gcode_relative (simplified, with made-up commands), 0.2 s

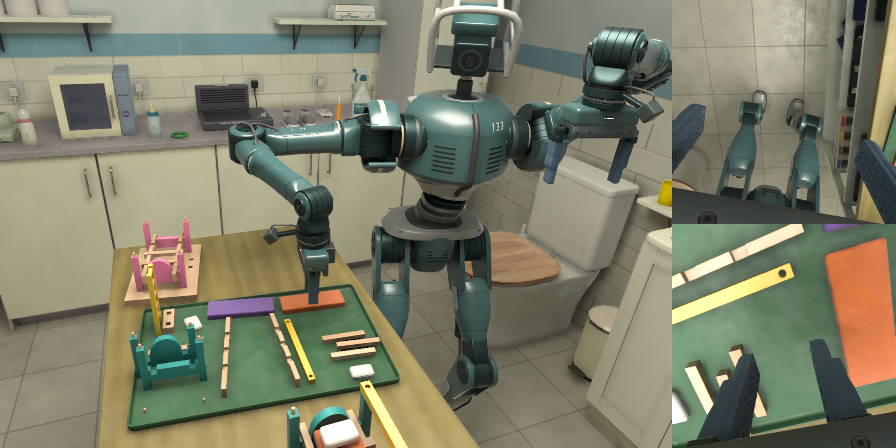R 359 -398 99, -1 -1 -100, -99 -10 1, 38. L 476 62 406, 0 0 -100, 0 -100 0, 110. Base. Camera 1202 -458 691, -88 11 -45, 11 99 4

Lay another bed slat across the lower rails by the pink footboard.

T1 G91 G1 X25.0 Y38.1 Z-9.3
